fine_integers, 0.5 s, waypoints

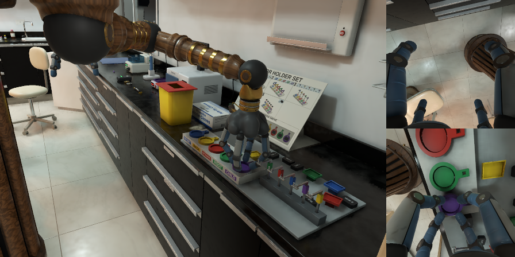R 445 -503 64, 0 0 -100, -1 -100 0, 43, tips 0 -30 177, 33 0 178, -1 32 178, -32 -1 178. L 508 267 263, 0 0 -100, 0 -100 0, 195, tips 0 110 179, 110 0 179, 0 -110 179, -110 0 179. Base. Camera -336 -696 506, 83 40 -39, 45 -89 4
44455,-50312,6434,31399,-105,43,4259,0,-3044,17718,3294,39,17819,-125,3175,17760,-3237,-140,17793,50751,26686,26347,31415,3,-24,19540,0,10977,17882,10983,1,17879,1,-10984,17878,-10983,-1,17879,0,0,0

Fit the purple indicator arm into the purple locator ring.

44453,-50303,6452,31385,-333,-8,5980,0,-4044,17918,3994,39,17919,-25,3975,17860,-4036,60,17893,50793,26662,26328,31445,-4,-16,19540,0,10979,17881,10985,1,17878,1,-10985,17877,-10984,-1,17878,4,14,4
